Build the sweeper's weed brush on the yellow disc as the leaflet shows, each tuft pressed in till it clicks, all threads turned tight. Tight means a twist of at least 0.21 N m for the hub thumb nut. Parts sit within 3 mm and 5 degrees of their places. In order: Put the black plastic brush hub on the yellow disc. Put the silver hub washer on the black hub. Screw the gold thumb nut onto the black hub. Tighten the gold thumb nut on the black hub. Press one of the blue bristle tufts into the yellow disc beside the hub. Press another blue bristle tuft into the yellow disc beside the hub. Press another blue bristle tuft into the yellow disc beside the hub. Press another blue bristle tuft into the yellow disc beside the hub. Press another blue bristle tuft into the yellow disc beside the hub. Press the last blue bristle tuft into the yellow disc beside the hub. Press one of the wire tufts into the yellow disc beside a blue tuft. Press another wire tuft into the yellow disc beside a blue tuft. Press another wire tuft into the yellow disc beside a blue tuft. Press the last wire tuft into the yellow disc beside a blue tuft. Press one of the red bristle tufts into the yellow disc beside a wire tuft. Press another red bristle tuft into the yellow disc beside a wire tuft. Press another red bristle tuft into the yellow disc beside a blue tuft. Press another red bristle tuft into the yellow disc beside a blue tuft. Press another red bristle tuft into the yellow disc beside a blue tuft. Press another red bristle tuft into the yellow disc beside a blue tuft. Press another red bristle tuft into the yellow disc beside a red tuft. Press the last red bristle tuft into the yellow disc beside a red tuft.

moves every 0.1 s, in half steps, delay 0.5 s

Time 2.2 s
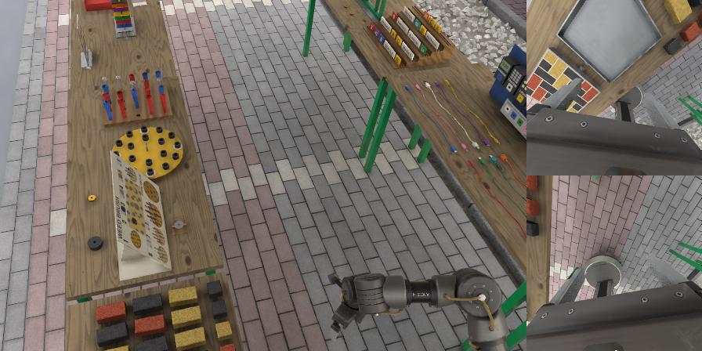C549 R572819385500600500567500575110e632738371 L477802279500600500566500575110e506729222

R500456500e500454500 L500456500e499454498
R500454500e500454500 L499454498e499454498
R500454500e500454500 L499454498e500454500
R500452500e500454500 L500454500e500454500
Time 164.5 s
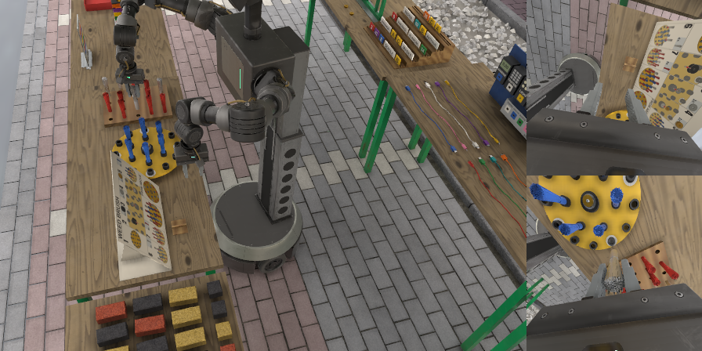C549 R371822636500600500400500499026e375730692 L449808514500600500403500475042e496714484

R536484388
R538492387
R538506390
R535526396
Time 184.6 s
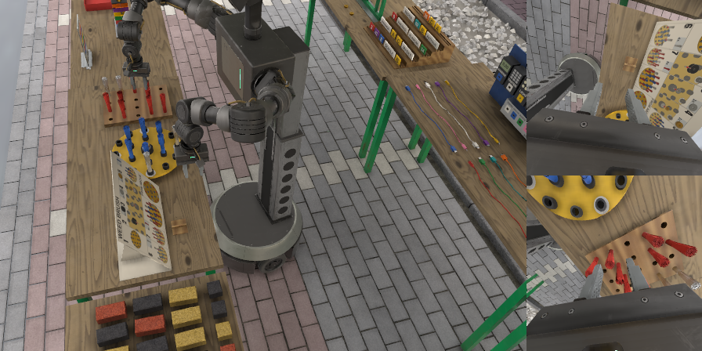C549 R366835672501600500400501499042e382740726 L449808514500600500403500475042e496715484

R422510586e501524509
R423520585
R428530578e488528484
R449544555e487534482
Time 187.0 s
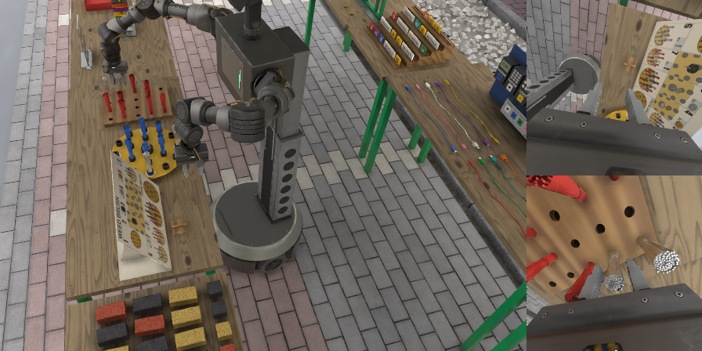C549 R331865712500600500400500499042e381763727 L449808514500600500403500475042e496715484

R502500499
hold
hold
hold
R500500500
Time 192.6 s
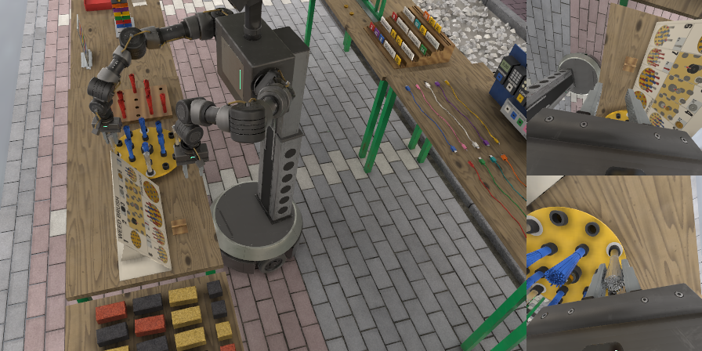C549 R349854597500600500400500499026e378760646 L449808514500600500403500475042e496715484

R500528500
R500530500
R501536502
R502538503
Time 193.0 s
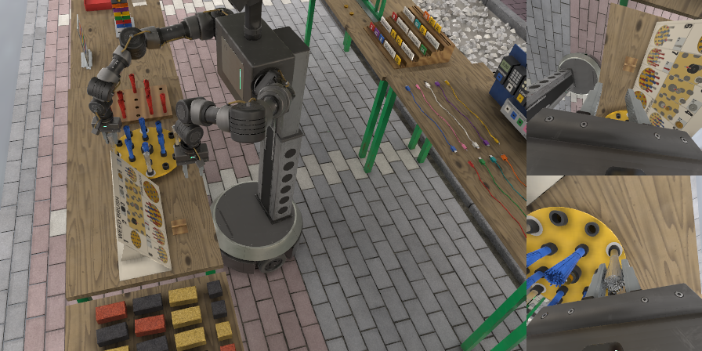C549 R349855597500600500400500499026e378761645 L449808514500600500403500475042e496715484

R500530504
R499514503
R501504502e500490500
R501496502e498488501
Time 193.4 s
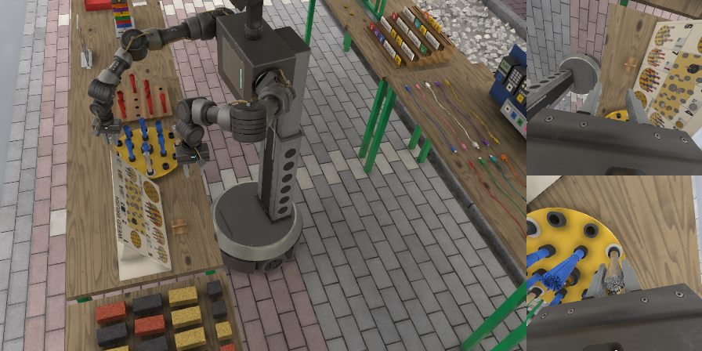C549 R349856597499600499400499499027e379763644 L450807514500600500403500475042e496715484

R501492502
hold
hold
hold
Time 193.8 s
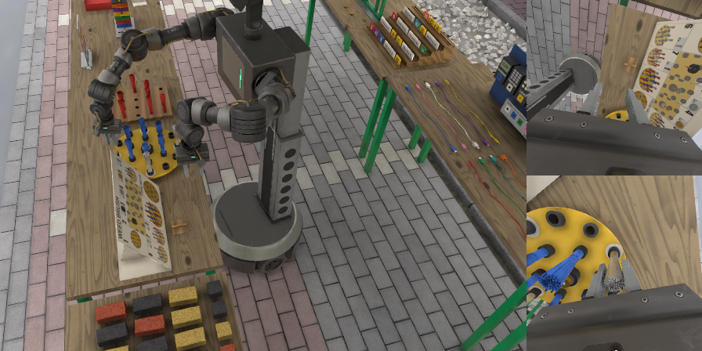C549 R349857597500600500400500499026e378762645 L449808514500600500403500475042e496715484

hold
R500492500500500500516
hold
hold
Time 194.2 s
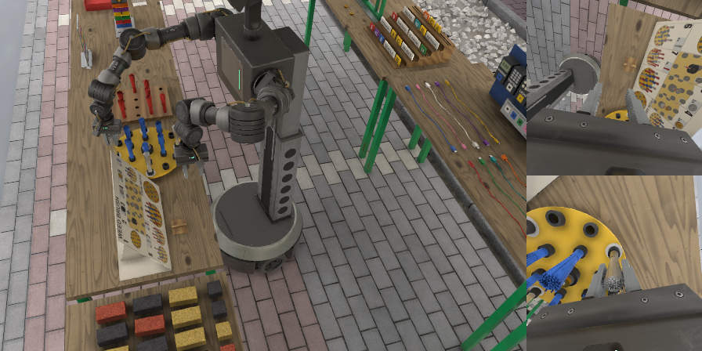C549 R349857597500600500400500499026e378761645 L449808514500600500403500475042e497715484

hold
hold
hold
hold
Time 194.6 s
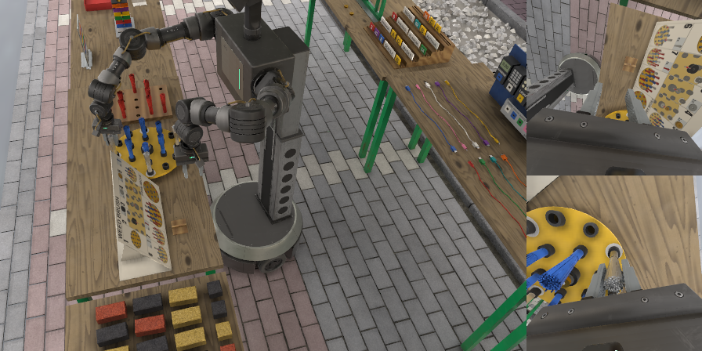C549 R348856597500600500400500499035e378761645 L449808514500600500403500475042e497715484

R503500501
hold
R501502502
hold
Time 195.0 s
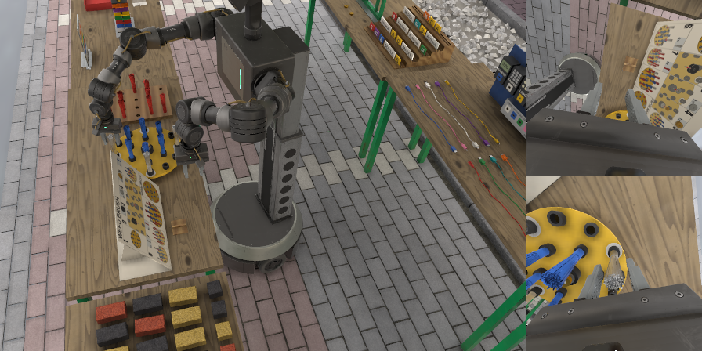C549 R349856597500600500400500499042e378761645 L449808514500600500403500475042e496715484

hold
hold
hold
R500462500
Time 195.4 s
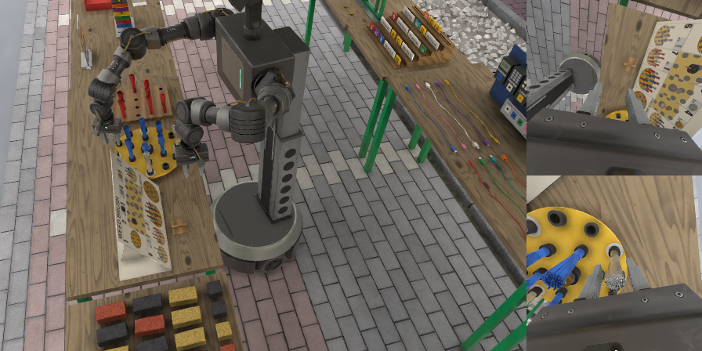C549 R349856597500600500400500499042e378761645 L449808514500600500403500475042e496715484

R500422500
R498392504
R498394515
R486416546
R476446579e479454576
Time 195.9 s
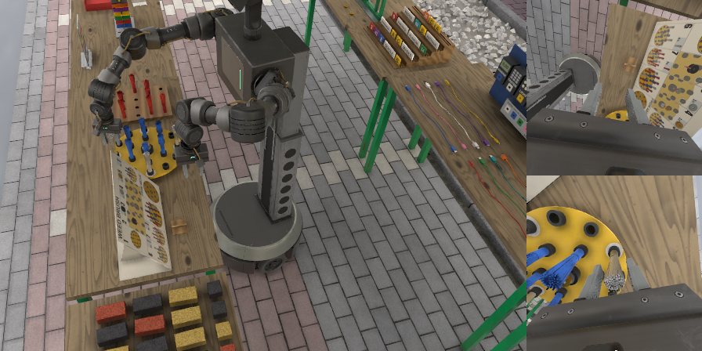C549 R349856598500600500400500499042e378760646 L449808514500600500403500475042e496715484

R468480604e476472595
R465498611
R465510611
R466508608
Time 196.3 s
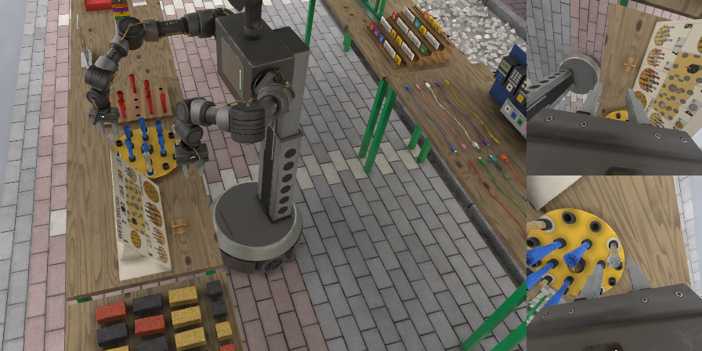C549 R348836599499600500400499499042e376747652 L449808514500600500403500475042e496715484

R467508610
R465508611
R465510611e502496579
R465510611
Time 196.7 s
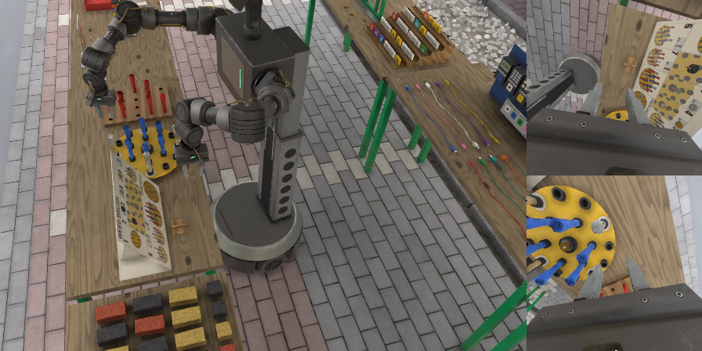C549 R342832619500600500400500499042e372743671 L449808514500600500403500475042e496715484

R465508611
R465508611
R466508608
R467508610
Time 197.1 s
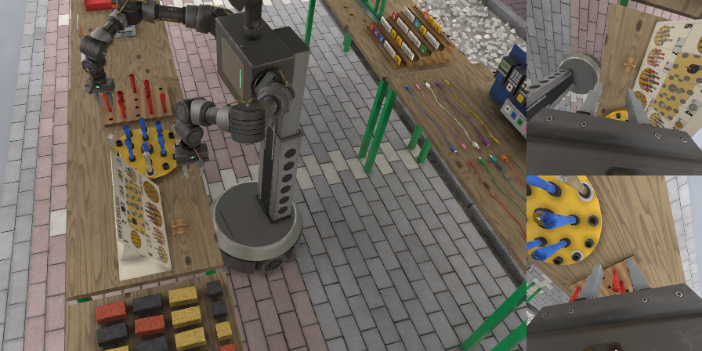C549 R336834641500600500400500499042e371744688 L449808514500600500403500475042e496715484

R465508611
R465510611
R464510609
R465512611
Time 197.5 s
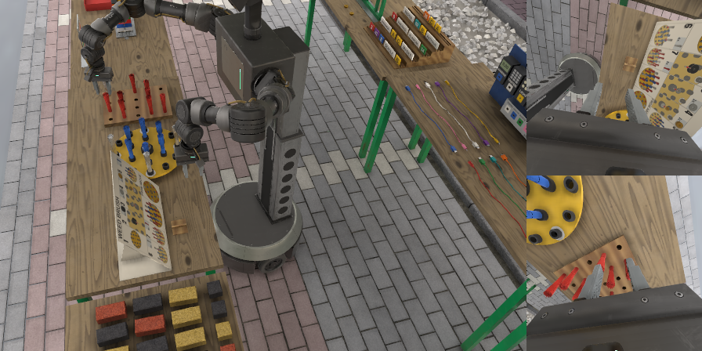C549 R330836660500600500400500499042e372744698 L449808514500600500403500475042e496715484

R465518606
R469530599
R478542570e493552493
R488550541e495554489
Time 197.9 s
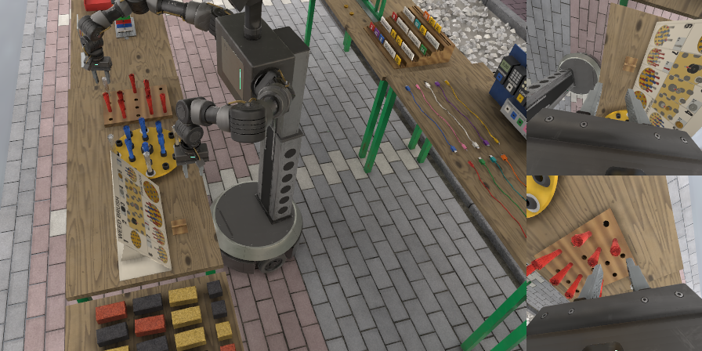C549 R322838684500600500400500499042e375747710 L449808514500600500403500475042e496715484

R495542515e498536489
R498524504
R499510498
hold
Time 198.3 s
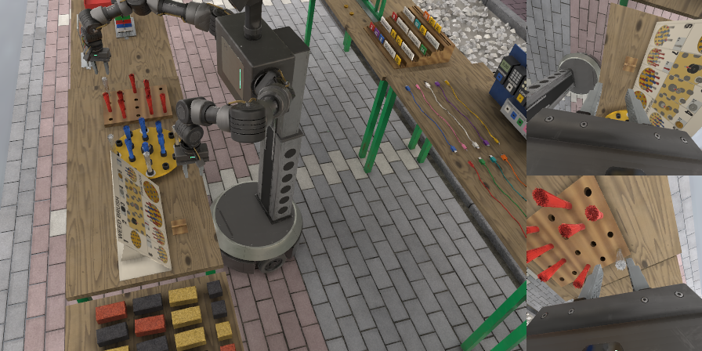C549 R317841703500600500400500499042e375751711 L449808514500600500403500475042e496715484

hold
hold
R500500500
hold
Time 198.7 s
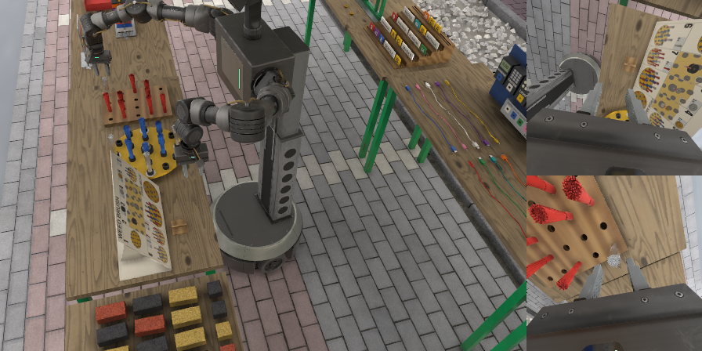C549 R315849708500600500400500499042e374759709 L449808514500600500403500475042e496715484

R502514499
R500542500
R500566500
R498572501
R498558501
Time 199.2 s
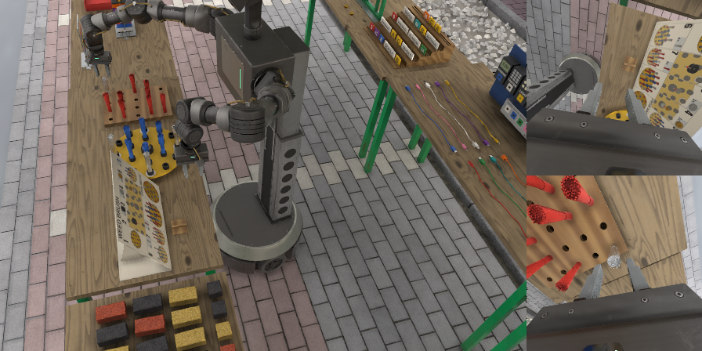C549 R315850708500600500400500499042e374759709 L449808514500600500403500475042e496715484

R500538500
R500518500
hold
R500502500
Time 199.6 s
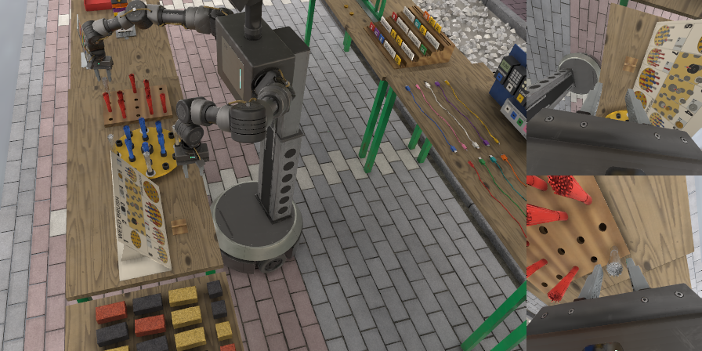C549 R315860708500600500400500499042e374767705 L449808514500600500403500475042e496715484

hold
R501500502500500500471
hold
R500498500
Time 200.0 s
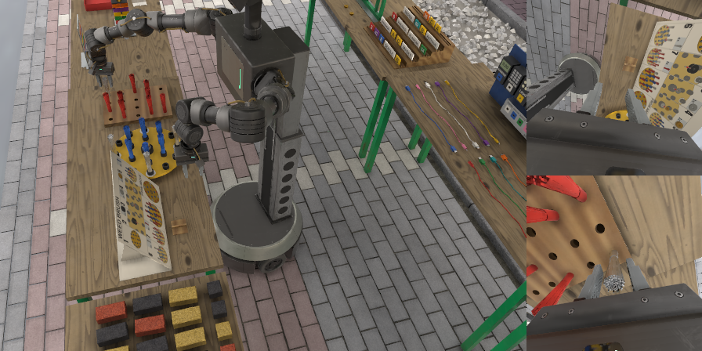C549 R315865708500600500400500499042e374772702 L449808514500600500403500475042e496715484

hold
hold
hold
hold
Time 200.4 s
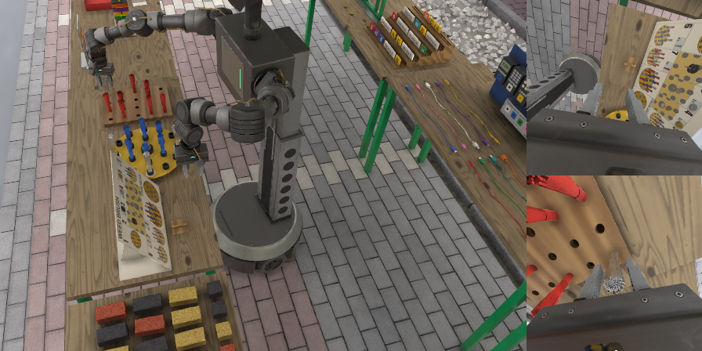C549 R315865708500600500400500499042e374771703 L449808514500600500403500475042e496715484

hold
hold
hold
R506462499
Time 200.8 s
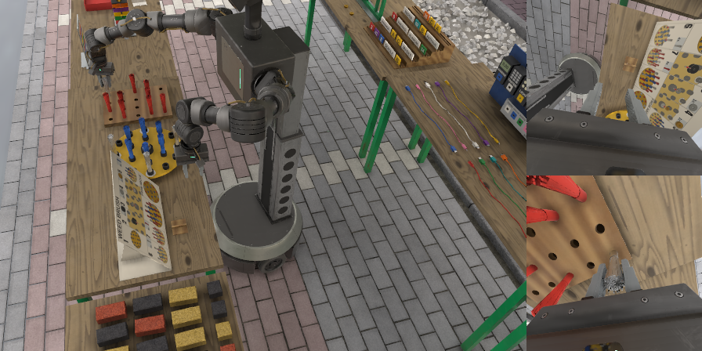C549 R315865708500600500400500499026e374771703 L449808514500600500403500475042e496715484

R516426495
R543408483
R576422471
R598440461
R604456452
R606472444
R605480437
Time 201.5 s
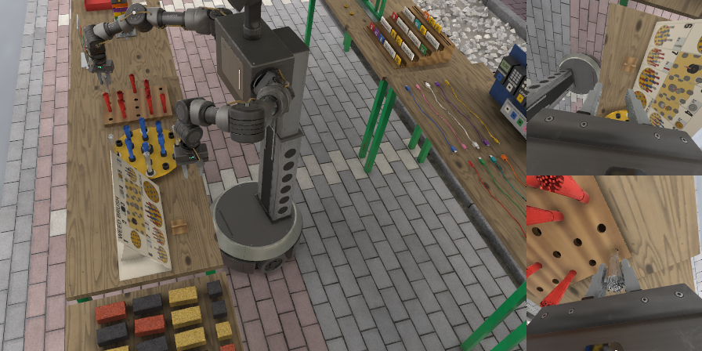C549 R316857707500600500400500499026e375761713 L448808514500600500403500475042e496715484

R600484429e511490517
R595486422e497486492
R586486411e485484472
R579486404e475484452
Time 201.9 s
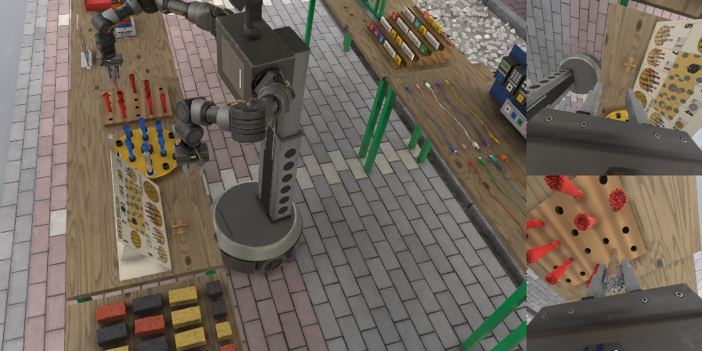C549 R335846699499600500400499499026e383754731 L449808514500600500403500475042e496715484

R567486395e467474431
R556486390e463472417
R550488387e462480401
R542488385e465488394
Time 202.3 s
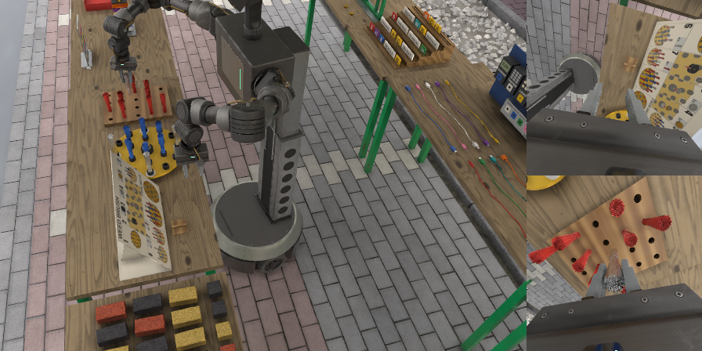C549 R354842685499600500400499499026e384751732 L449808514500600500403500475042e496715484

R537502385e469500392
R530516392e475510395
R520538422
R510552459
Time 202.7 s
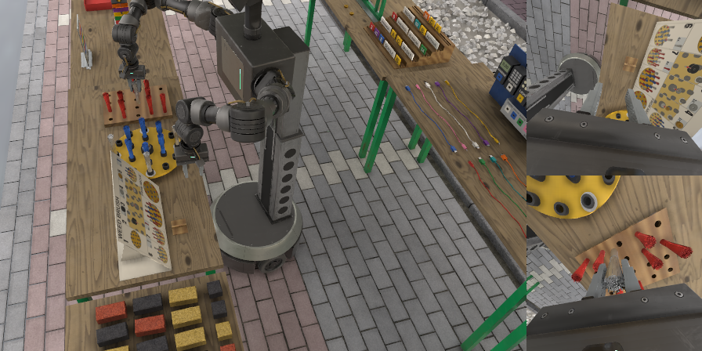C549 R366840665499600500400499499026e377747717 L449808514500600500403500475042e496715484

R503544489
R502526499
R499510503
R501504502
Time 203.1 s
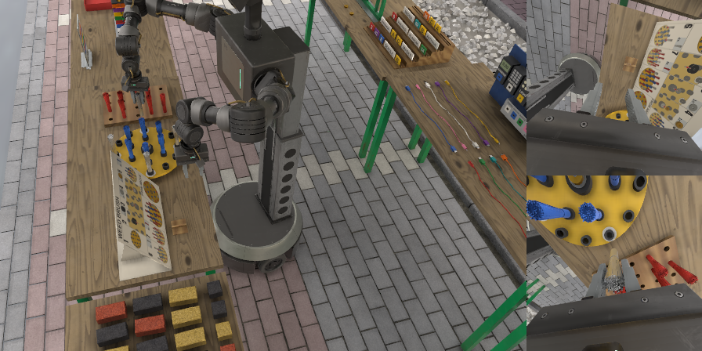C549 R372841643500600500400500499026e372748697 L449808514500600500403500475042e497715484

hold
hold
hold
hold
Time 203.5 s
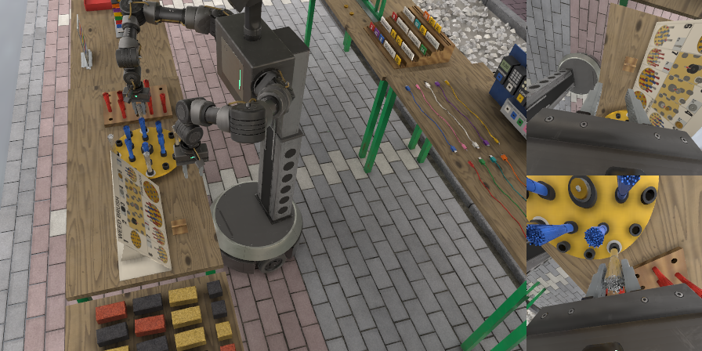C549 R373848640500600500400500499026e371753694 L449808514500600500403500475042e497715484

hold
R500504500
R500510500
R500518500
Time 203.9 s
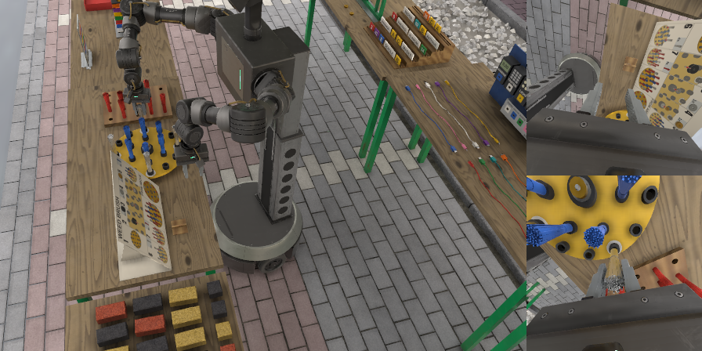C549 R373849640500600500400500499026e371753694 L449808514500600500403500475042e497715484

R500520500
R500520500
R500518500
R500512500
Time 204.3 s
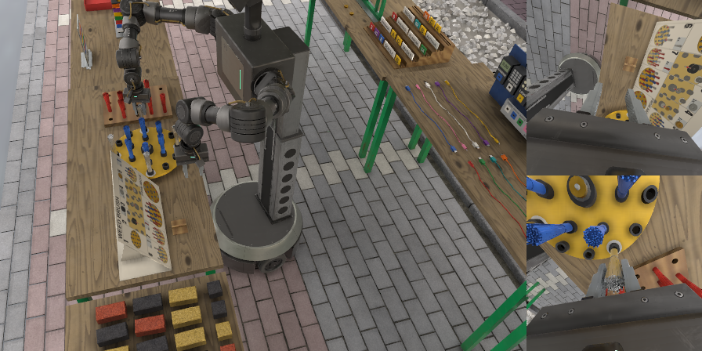C549 R373849640500600500400500499026e371754694 L449808514500600500403500475042e497715484

hold
hold
hold
hold
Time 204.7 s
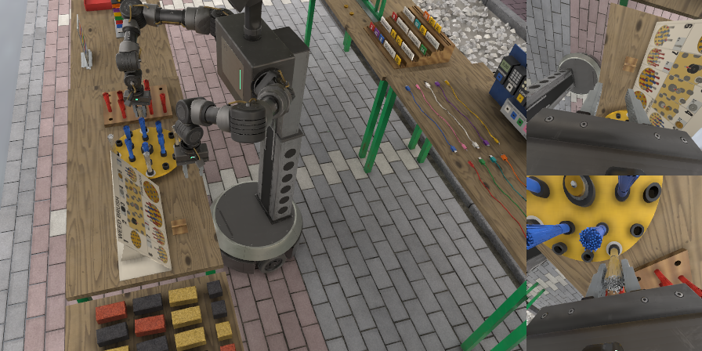C549 R373853640500600500400500499026e371757694 L449808514500600500403500475042e497715484

R500512500
R500524500
R500532500
R500532500
R501536502
R501534502
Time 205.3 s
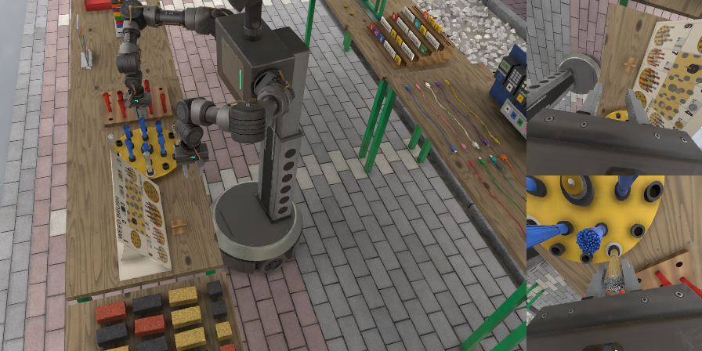C549 R373855640500600500400500499026e371758694 L449808514500600500403500475042e497715484

R501522502
R501508502e500498496
R501500502e500492496
R501494502
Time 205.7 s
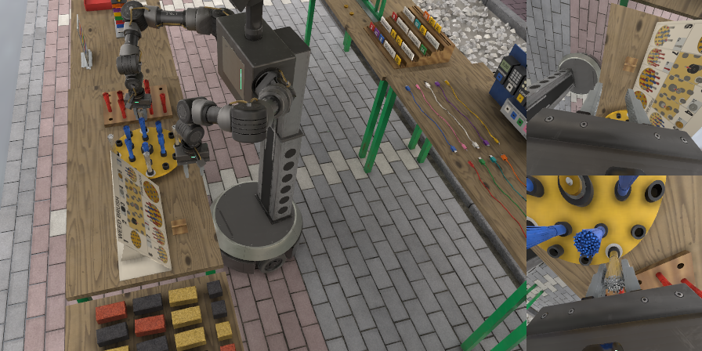C549 R373857640499600499400499499027e371759693 L450808514500600500403500475042e496715484

R501492502
hold
hold
R500492500500500500516
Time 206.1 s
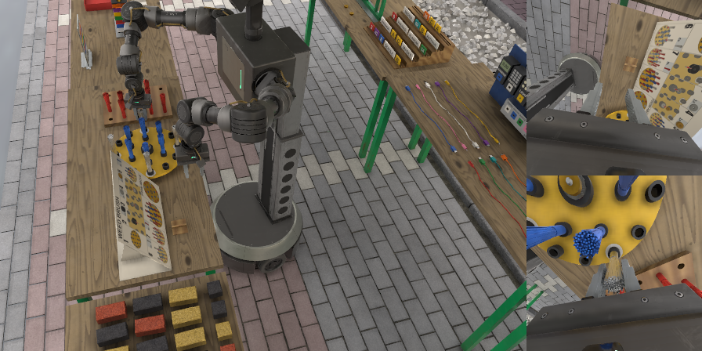C549 R373857640499600499400499499026e371759693 L449808514500600500403500475042e496715484

hold
hold
hold
hold
hold
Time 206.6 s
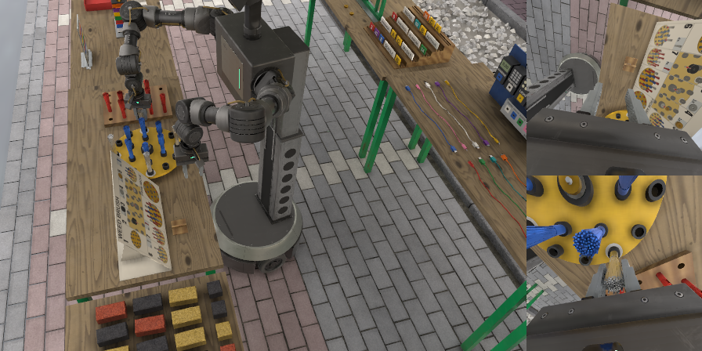C549 R373857640500600500400500499026e371758693 L449808514500600500403500475042e496714484

hold
R501464502
R501424502
R500392504e505424520
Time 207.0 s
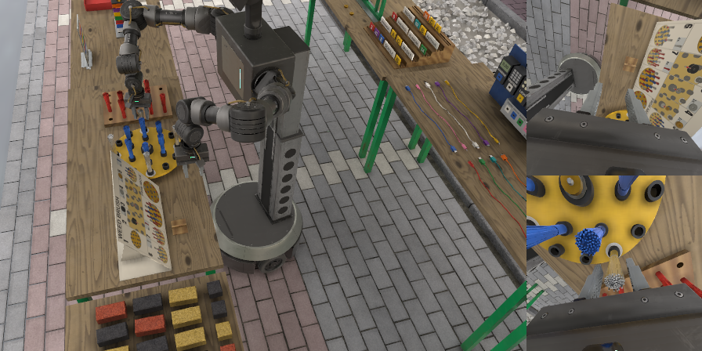C549 R373856640500600500400500499042e371758693 L449808514500600500403500475042e496714484

R503396517e511410521
R503424550e517426553
R504460587e522462585
R504502613e526504606
